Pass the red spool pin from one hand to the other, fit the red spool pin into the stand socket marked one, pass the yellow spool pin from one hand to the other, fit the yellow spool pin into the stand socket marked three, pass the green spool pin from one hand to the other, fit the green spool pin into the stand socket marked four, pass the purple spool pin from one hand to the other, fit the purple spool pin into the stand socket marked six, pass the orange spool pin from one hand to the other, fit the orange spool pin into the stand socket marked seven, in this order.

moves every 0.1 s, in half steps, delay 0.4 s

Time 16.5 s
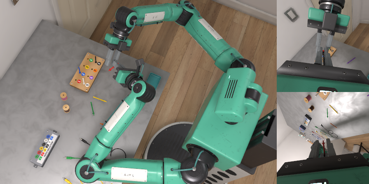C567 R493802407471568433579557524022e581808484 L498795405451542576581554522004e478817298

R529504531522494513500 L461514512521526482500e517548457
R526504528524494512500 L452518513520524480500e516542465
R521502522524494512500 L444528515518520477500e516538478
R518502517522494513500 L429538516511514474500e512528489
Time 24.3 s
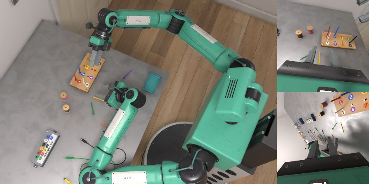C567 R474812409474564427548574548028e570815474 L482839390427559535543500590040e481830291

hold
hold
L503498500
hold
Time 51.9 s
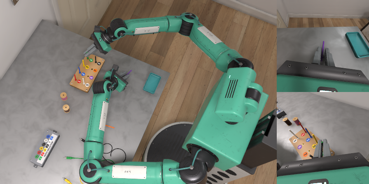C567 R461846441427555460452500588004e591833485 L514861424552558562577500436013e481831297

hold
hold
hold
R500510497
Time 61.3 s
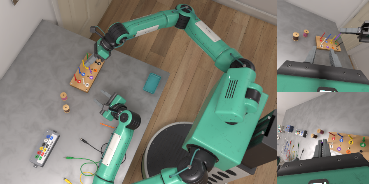C567 R465824416433563461492546588003e580813483 L481828380437547562555471578040e485831263

R497518502533502517500 L531538449476470498504e480450543
R497540500525502513500 L526540455479472498500e475410539
R500560500517502510500 L521542462483476498500e477376535
R502566499509502506500 L512542466486480498500e485388529
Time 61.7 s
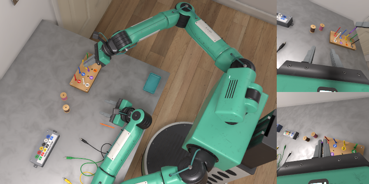C567 R464826417424561477488522597003e580810483 L487836369426556538535483592046e483829271

R503560500504500502500 L500544480492488499500e496432521
R503544498 L495538494e497470510
R502520499 L494520499
L500504500499500498500
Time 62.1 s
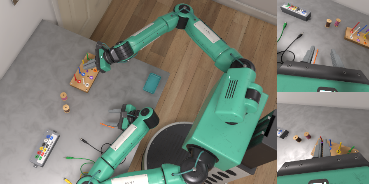C567 R463834417418556489489502599003e579814482 L493845359422560515516496599050e478812279

hold
R503498500
hold
L502498499
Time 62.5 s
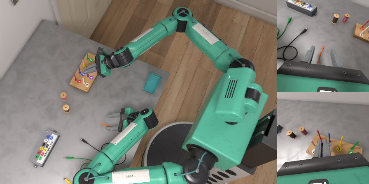C567 R463843417418556490489500599003e580819482 L492852357421561509511500599050e477803281

R501498502
hold
hold
hold
R503504500 L491510502500500500486e500488497
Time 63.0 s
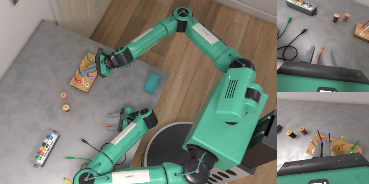C567 R463843417418556490489500599003e580819482 L492852357421561509511500599050e477803281

R503508500 L480524503500500500477e502476499
R503508500 L477530502e500474497
R502504499 L484532502e500478503
R502504499 L491530502e500486510
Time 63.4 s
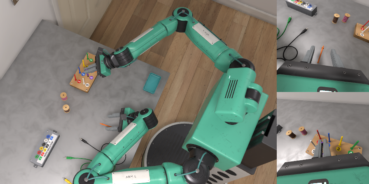C567 R463843418418556490489500599003e580819482 L492852357421561509511500599050e477803281

R502502499502500499500 L498522501500500500492e498488511
R502506499 L502514499e500492510
R502508499 L502504499e501498504
hold
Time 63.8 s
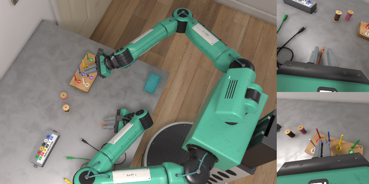C567 R463845418418556490489500599004e580821482 L488858358421561509511500599027e478798281

hold
hold
L502498499500500500481
hold
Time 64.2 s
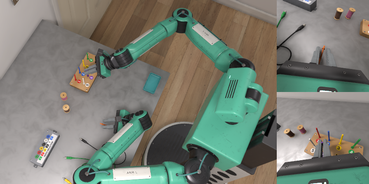C567 R463846418418556491489500599003e580820481 L487861358421561509511500599019e477796283

hold
hold
hold
hold
R502510499
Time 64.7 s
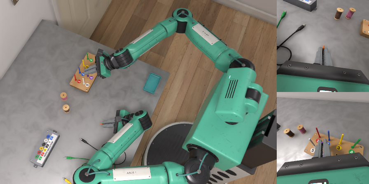C567 R463846418418556491489500599003e580821481 L487861358421561509511500599004e477796283

R502518499
hold
R500512500
hold
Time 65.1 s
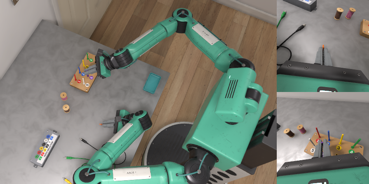C567 R463846418418556491489500599003e580821481 L487861358421561509511500599004e477796283

hold
R502498499500500500500
hold
hold
L503498500
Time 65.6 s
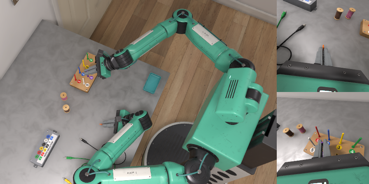C567 R463848418418556491489500599003e580822481 L487861358421561509511500599004e477796283

hold
hold
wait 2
R503498500500500500510
hold
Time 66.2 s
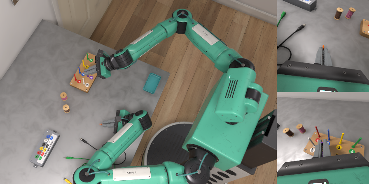C567 R463848418418556491489500599003e580822481 L487862358421561509511500599004e477796283

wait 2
R502496499 L502494499
R504494499 L502474499
R507490500 L502452503502500499500
R513474500 L503438518506500488500
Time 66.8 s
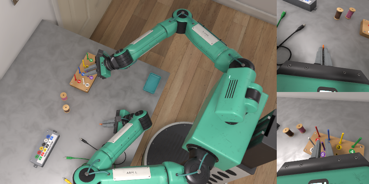C567 R463848418418556491489500599013e580822481 L487862358421561509511500599004e477796283

R517460500 L503440533511500474500e507464472
R526448498504496502500 L501452542515498466500e505474471
R534448495508494504503 L501470544516498465500e504490479
R540450490511490504500 L502480546518500464500e504502482
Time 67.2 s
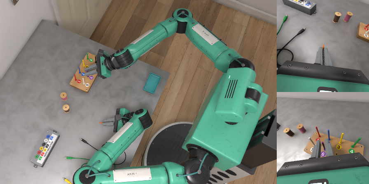C567 R463846418418556491489500599013e581821482 L487855358422562509511499599004e478794282

R544454485514488505500 L504482545518500464500e502504483
R545460483516486508500 L504482545517500462500
R545464483516486508504 L503480543515500464500
R545468486516486508500 L503480543518500464500
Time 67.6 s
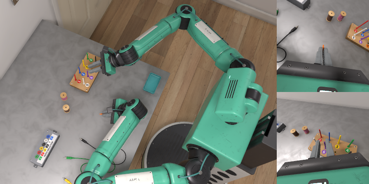C567 R469836417417555490486496599016e583817484 L487847367439577516508487599004e479789277

R545466483516486508500 L504478542518500464500
R544466482518486507500e520474513 L504478542517500462500
R544468482516486505503e516470511 L505478544515498464500
R544468482516486508500e517474510 L505478544516498465500
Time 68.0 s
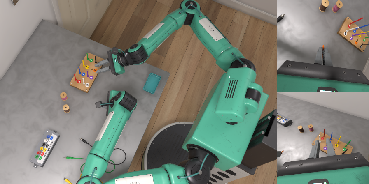C567 R478829414415552488477484596020e587811488 L487843376461589525503474596004e479790275

R545470483516486508500e520476513 L505478544518500464500
R544462482516486508500 L504470545518500464500
R544468482515486506504 L505476544517500462500
R541470481515486506500 L504474545517498462500
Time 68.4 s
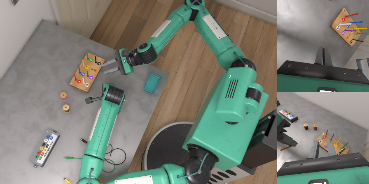C567 R487822410414549486468471590023e591806490 L488839385485592536493463593004e479792274

R532472483515488506500 L504474545518498464500
R516482481514490505500 L504472545516500465500
R500496483511492504500 L504472545516500465500
R486504488 L502474539514500469500
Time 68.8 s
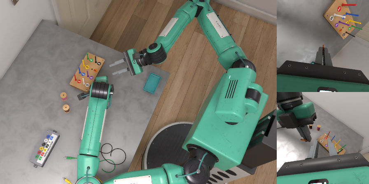C567 R496816407413546482462459583027e596801493 L488834395509588547482455588004e478797277

R486506495 L502480529510498477500
R492502496 L504488515
R500500497 L504494505503500498500
L502498499
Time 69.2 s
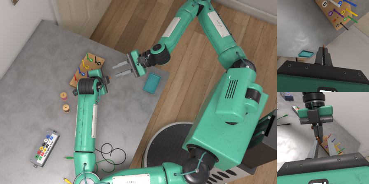C567 R498813404413544481458451576027e596798492 L488828404530577556469452582004e477803282

L500500497500500500500
R500498500498500501500
R499500498496496505500
R497502500493492510494
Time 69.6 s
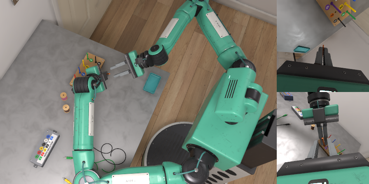C567 R496814403413544480458451576027e594799492 L488826407535572559465451580004e477806284

R494502499488488517500
R493502498484486522496e530554513 L503498500
R489504496484486522500
R487504492486486518500
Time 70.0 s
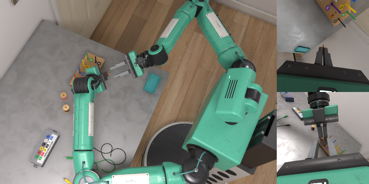C567 R496814403412542478458451576027e595800492 L488827407536572559465451580004e477806284

R483506490491492512500
R480504490496496505500
R487502492
R498500497501500502497
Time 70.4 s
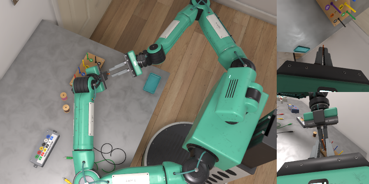C567 R494815403410528467457453577017e599810494 L488826407535572559465451580004e477805284

hold
hold
hold
R502498499500500500485
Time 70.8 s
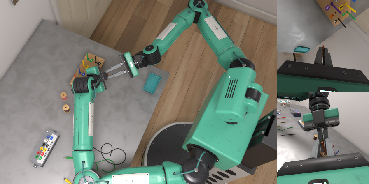C567 R490816401410522462456454577017e598815493 L488827407535572559465451580004e477806284

hold
hold
hold
hold
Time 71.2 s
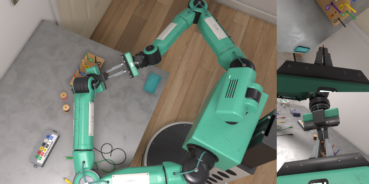C567 R490816401410522463457454577006e598815493 L488827407535572559465451580004e477806284

hold
L502498499500500500518
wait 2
R502498499
R503498500 L500498497
R512496509499502498500 L490492490
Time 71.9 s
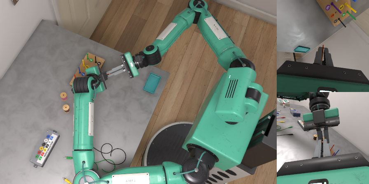C567 R490816401410522463457453577004e598815493 L488827407536572559465452580007e477805284

R517496520495504494500 L480488480500500503500
R501502532490512487500e510484507 L473486468500504513503
R476510541486518481500 L473488458498506521505e501482472
R460516543483520478500 L477492457498508527500
R455514544483520478500 L485498461497510530508
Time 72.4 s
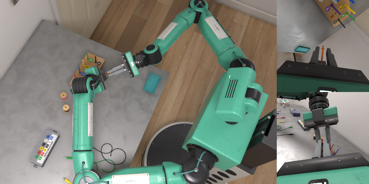C567 R491816402410523463457455578003e599815493 L486826406536573559465452580022e477805284

R455516544482522476500 L489502463496510531500
R455516544483524475500 L491500464496510531511
R457516543485522476500e470484487 L492500466496508531500
R457518543483522478500e469482486 L492502466497508530503
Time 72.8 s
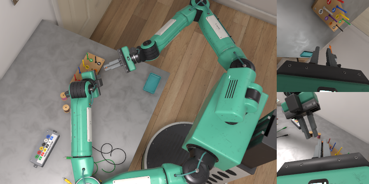C567 R487818410410530470461467586003e600812494 L481824399528577557474449582022e478802278

R459524541482522476500e468490484 L491502464497510530500
R460538540485520476500 L489500466496510531503
R472562529488514484500 L490498467496508531500
R483582518493510490500 L493500470496508528500
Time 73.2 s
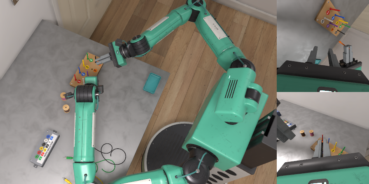C567 R476822420413544481472486595003e594810492 L479825391512584553494447585036e479799272

R495574506 L496500475497508522500
R501550502e499524496 L497498482498506514500
R503524500 L500498490499502508500
R503506500 L502498496
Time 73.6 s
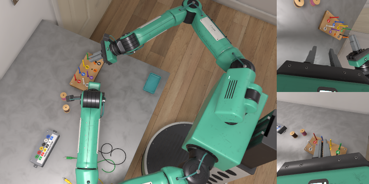C567 R469830427417555486482499598003e589810489 L476825385499586551509449586039e481797266

hold
hold
R507496502500500503500
R511496502498500507500
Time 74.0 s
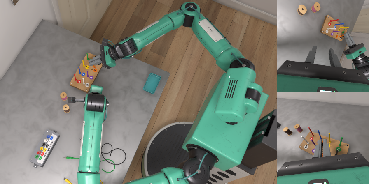C567 R468842428418556487484500599003e589816488 L475825381490586550519452586039e482796262

R510498503
R506502501500500503500
R502504499
R502504499
R502504499
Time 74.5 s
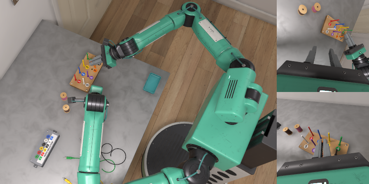C567 R469842428417554487484501599003e591817489 L475825381490586550518452586039e482796262

R503506500
hold
hold
hold
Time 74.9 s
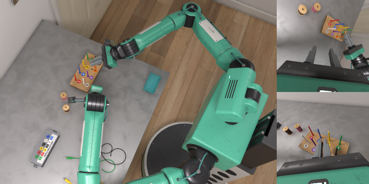C567 R469843428416553486484501599003e591819489 L475825381490586550518452586039e482796262

R502508499
R502514499
R502516499
hold
hold
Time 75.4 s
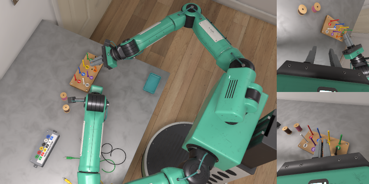C567 R469844428416553486484501599003e591819489 L475825381490586550518452586039e482796262

R500518500500500493500
R499516498500500490500
R501516502496500495500
R505516504494500502500
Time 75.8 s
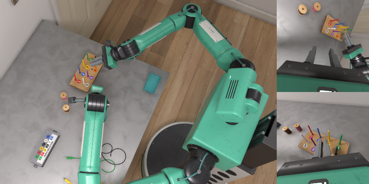C567 R469844428416552487484500599004e592820489 L476825380490586550519452586039e482796262

R510514503496500505500
R509516498504500505500
R506516495509500498500
R504516495508500491500 L500498500
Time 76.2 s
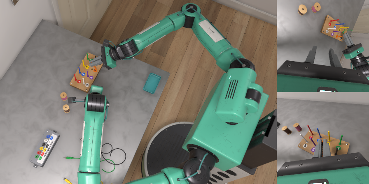C567 R468844428417554486484501599004e591819488 L475825380490586550518452586039e482796262

R502516499503500490500
R502516503495500494500
hold
hold
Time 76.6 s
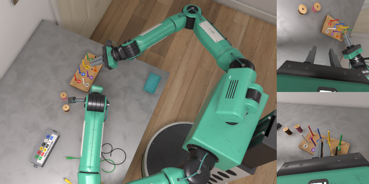C567 R469844428414549487484499599003e592822489 L475825381490586550518452586039e482796262

hold
R501516502497502492500e494490499
R501516504493502490500e494488499
R505516504495500496500e503506500
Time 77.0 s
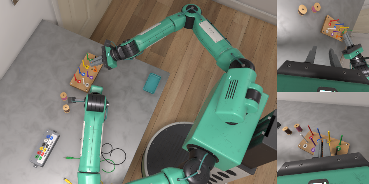C567 R469844428415551486484500599003e592821489 L475825381490586550519452586039e482796262

R510514503499500506500e511522502
R510516497506500508500e507520500
R508516494511500502500
R502518493510500490500
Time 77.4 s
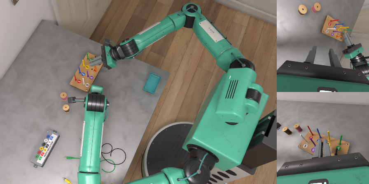C567 R468844428417553485485503599003e591819489 L475825380490586550518452586039e482796262

R498518497505500484500
R500516500499500488500
R505514504493500498500
hold
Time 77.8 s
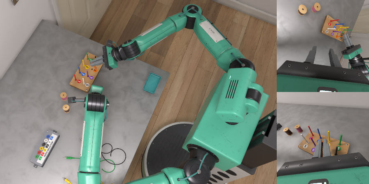C567 R469844428413548487484499599003e593822489 L475825381490586550519452586039e482796262

hold
hold
R504516505494500495500
R505516506489500496500
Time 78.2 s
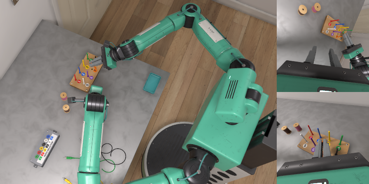C567 R468844428416553487484499599003e591819489 L475825380490586550518452586039e482796262

R508514504495502504500
R510514497508502507500
R507516492514500499500
R501518492513500488500
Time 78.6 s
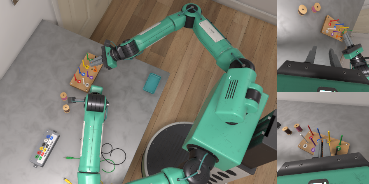C567 R468844428416552486484502599003e592820489 L475825380490586550518452586039e482796262

R498518497504500482500
R497516502495500484500
R501514504492500493500
R507514502495500504500
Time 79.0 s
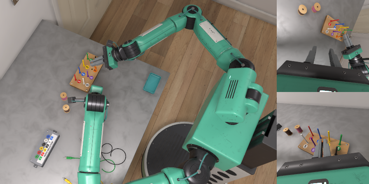C567 R469844428413548487484499599004e593822489 L475825380490586550518452586039e482796262

R508512501
R506514501500500500500e503506500
Re500500500
hold
